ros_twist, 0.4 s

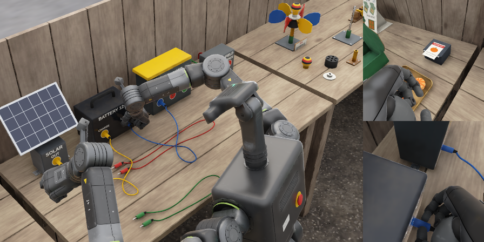R 653 -195 42, 48 19 -86, -26 -90 -34, 2, tips 18 34 107, 18 58 109, 7 45 63, -10 43 56, -22 42 51. L 468 338 287, 21 -37 -90, -77 -64 8, 12, tips 17 -28 106, 17 -66 108, 6 -43 74, -10 -40 66, -21 -39 59. Base. Camera -245 975 1236, 38 -68 -63, -87 -49 0

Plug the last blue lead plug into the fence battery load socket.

right_twist: {linear: {x: -0.016, y: -0.002, z: 0.015}, angular: {x: 0.00, y: 0.00, z: 0.00}}
right_gripper: {position: 0.013}
right_thumb: {thumb_x: 0.000, thumb_y: -0.021, thumb_z: -0.001}
right_index: {index_x: -0.002, index_y: 0.024, index_z: -0.003}
right_middle: {middle_x: 0.000, middle_y: -0.002, middle_z: 0.014}
right_ring: {ring_x: 0.000, ring_y: -0.003, ring_z: 0.005}
right_little: {little_x: -0.001, little_y: 0.001, little_z: 0.009}
left_twist: {linear: {x: 0.000, y: 0.000, z: 0.000}, angular: {x: 0.00, y: 0.00, z: 0.00}}
left_gripper: {position: 0.012}
left_thumb: {thumb_x: 0.000, thumb_y: 0.000, thumb_z: 0.000}
left_index: {index_x: 0.000, index_y: 0.000, index_z: 0.000}
left_middle: {middle_x: 0.000, middle_y: 0.000, middle_z: 0.000}
left_ring: {ring_x: 0.000, ring_y: 0.000, ring_z: 0.000}
left_little: {little_x: 0.000, little_y: 0.000, little_z: 0.000}
cmd_vel: {linear: {x: -0.001, y: 0.000}, angular: {z: -0.001}}
